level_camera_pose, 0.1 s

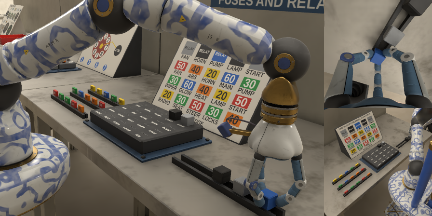R 205 344 586, 0 100 0, 80 1 60, 27, tips 0 -20 145, 19 10 145, -20 11 145. Base. Camera 1258, 1 29 96, 100 -3 0
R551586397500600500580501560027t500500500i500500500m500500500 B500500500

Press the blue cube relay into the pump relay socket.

R551585397500600500580501560012t500505498i490496496m509496497
